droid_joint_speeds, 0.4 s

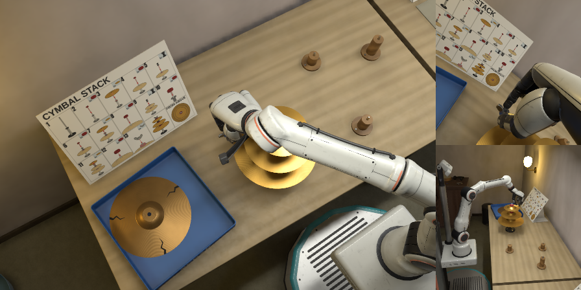R joints -34 11 80 -42 69 22, 623 310 220, 0 0 -100, 100 0 0, 5, tips 21 48 177, 22 85 178, 10 64 90, -14 61 80, -31 59 73. Torso joints 341. Camera 253 585 1335, 29 -20 -94, -55 -83 0

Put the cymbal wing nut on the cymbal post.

[0.16, -0.35, 0.00, 0.32, 0.20, -0.81, 1.00, 0.000, 0.003, -0.001, 0.001, -0.003, -0.001, 0.000, 0.000, 0.000, 0.000, 0.000, -0.002, 0.000, 0.000, 0.000, 0.000]
